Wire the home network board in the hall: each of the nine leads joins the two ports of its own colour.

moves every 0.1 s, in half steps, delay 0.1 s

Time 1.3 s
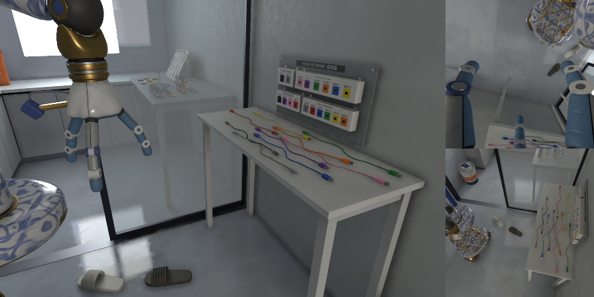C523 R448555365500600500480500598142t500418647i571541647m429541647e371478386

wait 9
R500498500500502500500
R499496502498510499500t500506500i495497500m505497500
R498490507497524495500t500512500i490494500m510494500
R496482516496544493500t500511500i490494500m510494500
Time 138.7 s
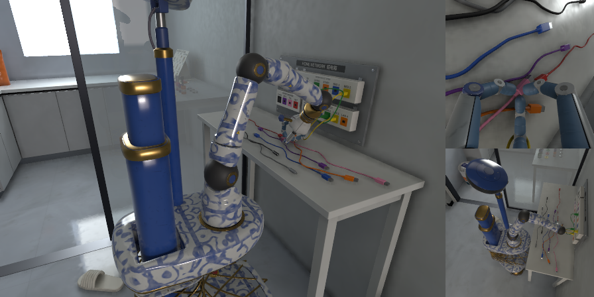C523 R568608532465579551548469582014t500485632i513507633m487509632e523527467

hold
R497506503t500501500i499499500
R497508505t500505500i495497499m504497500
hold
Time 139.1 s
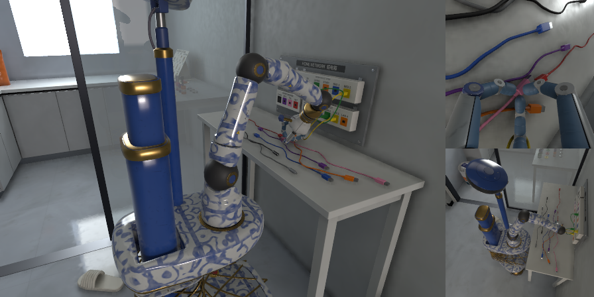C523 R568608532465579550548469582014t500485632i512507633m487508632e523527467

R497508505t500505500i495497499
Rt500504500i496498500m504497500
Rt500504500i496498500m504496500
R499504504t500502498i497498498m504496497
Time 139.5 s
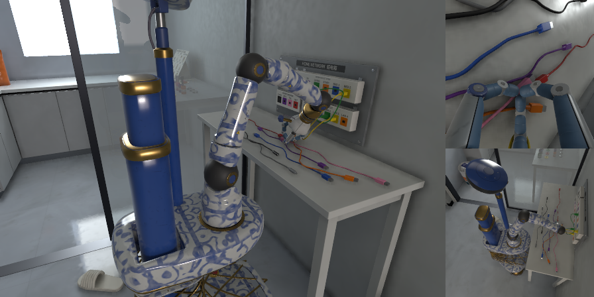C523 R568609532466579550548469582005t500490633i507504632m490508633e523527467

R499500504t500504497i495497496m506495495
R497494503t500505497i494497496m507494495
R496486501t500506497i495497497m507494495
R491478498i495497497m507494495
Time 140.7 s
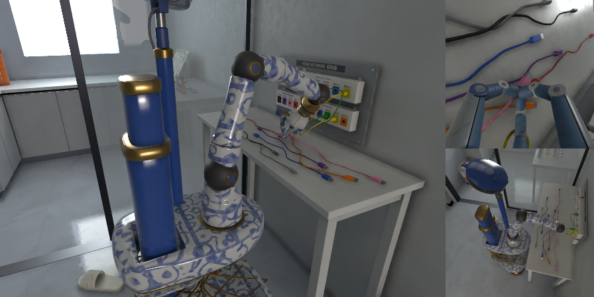C523 R565602531465579550548469582001t500491633i504503632m492507634e519525464

R493498498500508500500
R485494498502518501500
R470488495502536501500
R458482496502550501500
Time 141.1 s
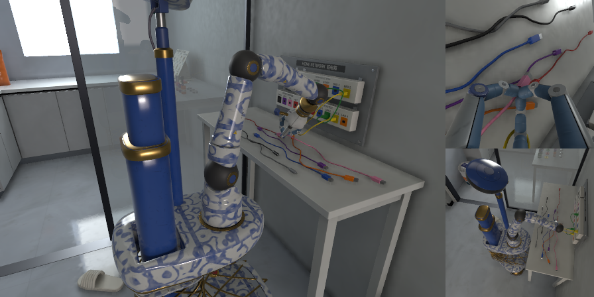C523 R564602531468578553554469579001t500491633i504503631m492507634e516524462

R450474504502558501500
R449468517502560500500
R447458544500556500500
R453448574498552500500
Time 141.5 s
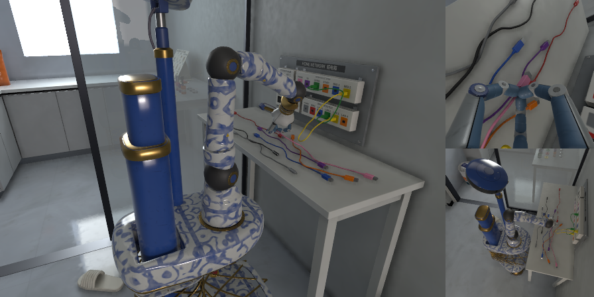C523 R555597533491577563580469551001t500491633i504503631m492507634e499521446

R473448599494546501500
R496454614492544502500
R522466620492542502500
R536474619497544503500
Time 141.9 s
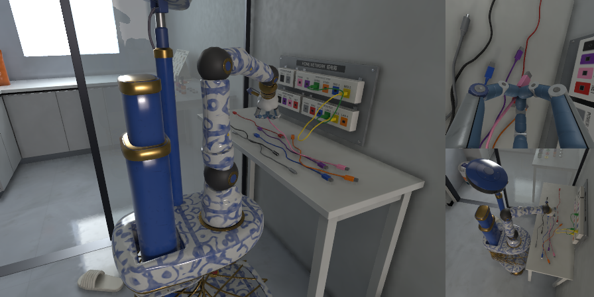C523 R549587552512580558593471521001t500491633i504503631m492507634e497521448

R540484601502550501500
R535490582509558496500
R524494556514560490500
R518498537517558487500
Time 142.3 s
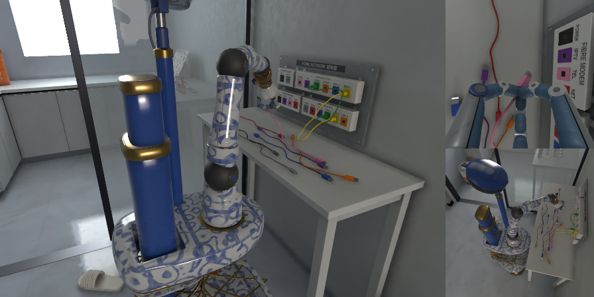C523 R557583573531580550595471487001t500491633i504503631m492507634e509524465

R516500523516556483500
R517502520516554482500
R524502521514548480500
R530504519508538483500
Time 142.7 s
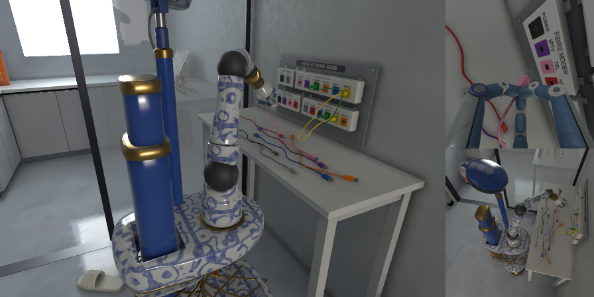C523 R560582580558570541578466448001t500491633i504503631m492507634e508526475

R533502516505526488500
R530502513502516493500
R522500507
R511500503
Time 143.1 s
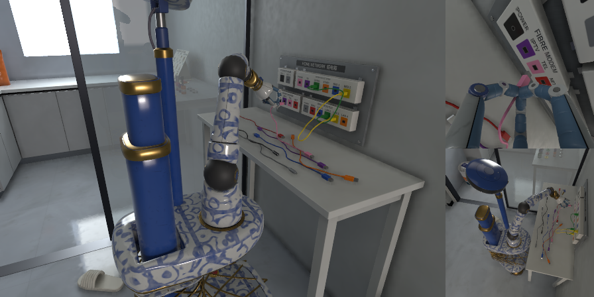C523 R567582583571563531563463432001t500491633i504503631m492507634e509530484

hold
hold
hold
hold
hold
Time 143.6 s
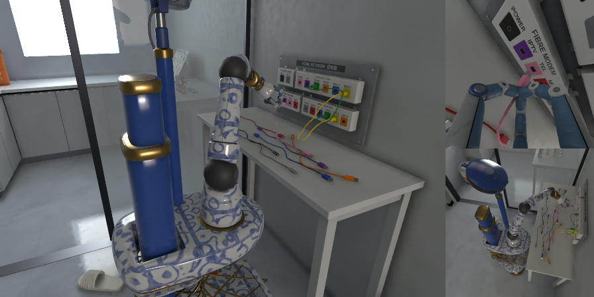C523 R568582584572563530562462431001t500491633i504503631m492507634e509530485

hold
hold
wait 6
R500500500498504499500
R502502501495508495500
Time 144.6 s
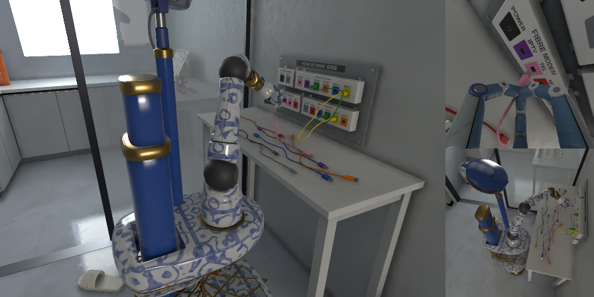C523 R568582584572563530562462431001t500491633i504503631m492507634e509530485

R507502504492510494500
R510502506490512492500
R512502507492510494500
R512502507495506495500
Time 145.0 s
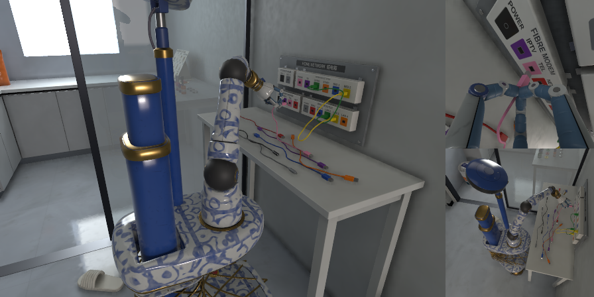C523 R570582584576561522556456429001t500491633i504503631m492507634e510533491

R514500505
R514500507500502498500
R514500505
R509500502
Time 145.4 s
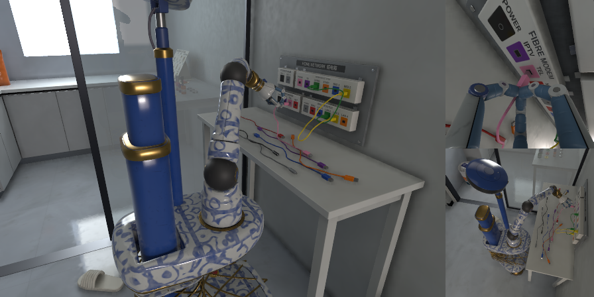C523 R572583586578560518552453429001t500491633i504503631m492507634e510536494

R506500500
hold
hold
hold
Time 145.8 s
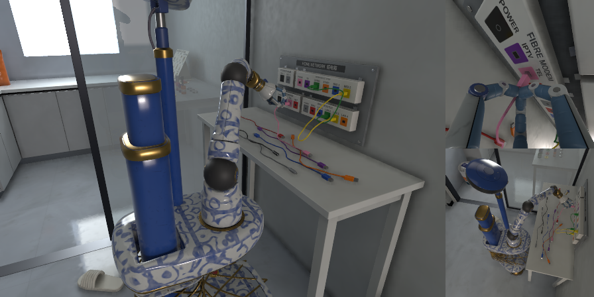C523 R573583586578560518552453429001t500491633i504503631m492507634e511536495

R506500500
R511500501
R513502503
R516502504
R517502504
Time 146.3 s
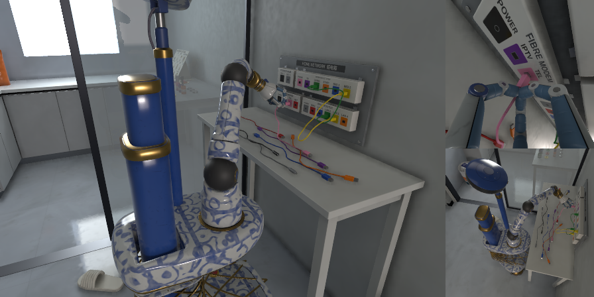C523 R574583586578560518552453429001t500491632i504503631m492507634e511536495

R519502503
R519502503
R524504504
R523504502
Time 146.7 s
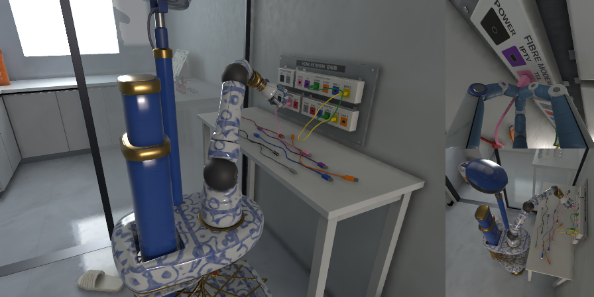C523 R575583587578560518552453429001t500490632i504503630m491506633e512537496

R525506502
R525506502
R523506502
R515504500
R506502499
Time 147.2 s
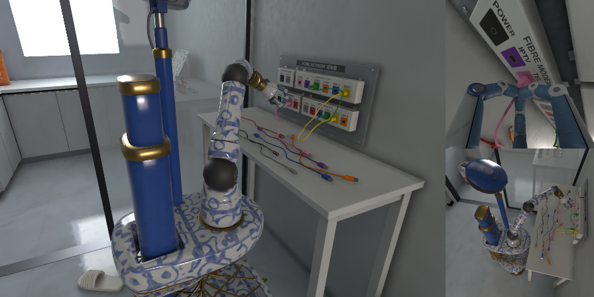C523 R576583587578560518553453429001t500490631i504502630m491506633e512537496

R506502499
hold
R508502498
hold
Rt500512494i489494492m514491489
R507504496503496495500t500515490i485491487m519488483
R509508496504494493500t500516490i484490486m520488482
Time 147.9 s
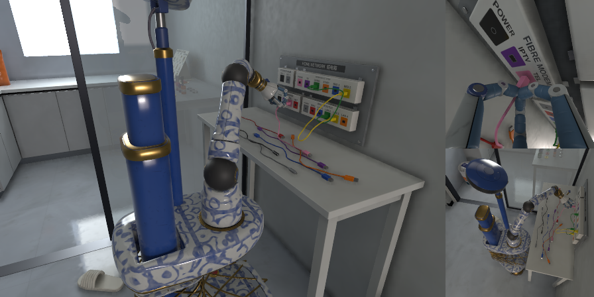C523 R575583587578560518552453429001t500490632i504503630m491506633e512537496

R514508497502496493500t500516489i484490485
R520508499
R525508500
R527510501
